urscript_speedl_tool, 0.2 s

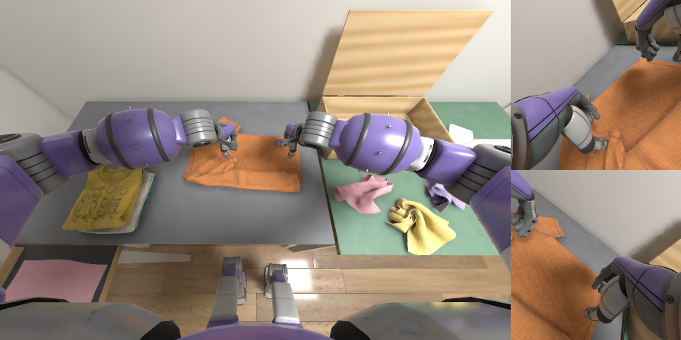R 118 496 345, 0 100 -6, -5 6 100, 36, tips 15 21 124, 21 73 126, 4 73 125, -13 73 122. L -91 496 345, -2 100 -5, -26 -6 -96, 36, tips 15 -21 124, 21 -72 126, 4 -73 126, -13 -73 122. Base. Head 0 62. Camera 571, 0 89 47, 100 0 0

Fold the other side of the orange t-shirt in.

speedl(in_tool([0.000, 0.000, 0.000, 0.00, 0.00, 0.00]), a=5) # right
rq_move(157) # right
set_thumb([0.000, 0.000, 0.000]) # right
set_index([0.000, 0.000, 0.000]) # right
set_middle([0.000, 0.000, 0.000]) # right
set_ring([0.000, 0.000, 0.000]) # right
speedl(in_tool([0.000, 0.000, 0.000, 0.00, 0.00, 0.00]), a=5) # left
rq_move(158) # left
set_thumb([0.000, 0.000, 0.000]) # left
set_index([0.000, 0.000, 0.000]) # left
set_middle([0.000, 0.000, 0.000]) # left
set_ring([0.000, 0.000, 0.000]) # left
set_base([0.076, 0.003, 0.00])
set_head([0.00, 0.00])
